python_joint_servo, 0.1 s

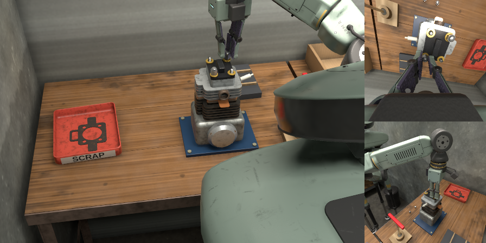R joints 51 121 -78 76 -61 107 29, 744 -50 248, 0 0 -100, -8 100 0, 13. Torso joints 606. Base. Camera -133 288 846, 73 -19 -66, -26 -97 -2
arm.servo_j([0.883, 2.120, -1.357, 1.328, -1.061, 1.872, 0.505])
arm.gripper.move(0.013)
torso.move(0.606)
base.move(0.000, 0.000, 0.000)

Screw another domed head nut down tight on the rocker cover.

arm.servo_j([0.885, 2.125, -1.362, 1.323, -1.058, 1.871, 0.995])
arm.gripper.move(0.008)
torso.move(0.605)
